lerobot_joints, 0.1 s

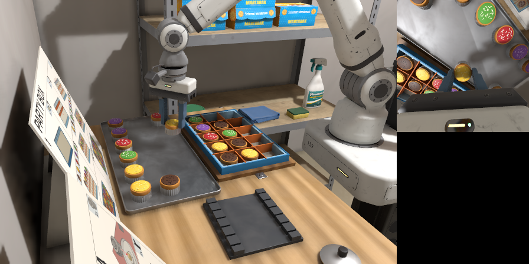R joints 6 29 98 -1 53 -56, 603 -55 867, 0 -1 -100, 78 -63 1, 41. Torso joints 381. Base. Camera 760 723 1250, -25 -85 -46, -96 27 2
{"j1.pos": 5.6, "j2.pos": 28.9, "j3.pos": 98.2, "j4.pos": -0.6, "j5.pos": 52.6, "j6.pos": -56.2, "grip.pos": 37, "t1.pos": 381.3, "forward.pos": 0.0, "left.pos": 0.0, "turn_left.pos": 0.0}

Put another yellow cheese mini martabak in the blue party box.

{"j1.pos": 9.9, "j2.pos": 24.0, "j3.pos": 106.0, "j4.pos": -0.7, "j5.pos": 49.8, "j6.pos": -60.3, "grip.pos": 37, "t1.pos": 381.3, "forward.pos": 0.0, "left.pos": 0.0, "turn_left.pos": 0.0}
